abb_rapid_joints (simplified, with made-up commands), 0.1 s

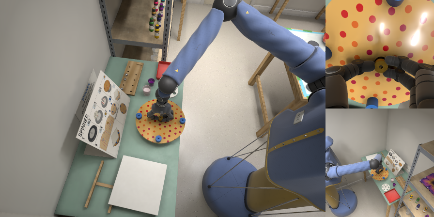R joints 107 13 -125 98 -57 12 -30, 760 11 66, 0 0 -100, -92 -40 0, 17, tips 0 -21 158, 15 20 159, -15 18 159. Torso joints 698. Base. Camera 599 550 1114, 14 -50 -85, -93 -37 6
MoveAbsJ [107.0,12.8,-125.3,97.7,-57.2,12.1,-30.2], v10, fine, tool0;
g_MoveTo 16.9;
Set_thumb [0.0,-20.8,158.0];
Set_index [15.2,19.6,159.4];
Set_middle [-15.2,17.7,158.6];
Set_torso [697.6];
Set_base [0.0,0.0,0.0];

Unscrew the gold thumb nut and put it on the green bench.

MoveAbsJ [109.6,11.3,-129.4,98.6,-52.5,13.2,-54.7], v200, fine, tool0;
g_MoveTo 1.9;
Set_thumb [0.0,-14.9,154.9];
Set_index [15.2,14.8,157.4];
Set_middle [-15.2,13.5,157.4];
Set_base [0.1,0.0,0.0];
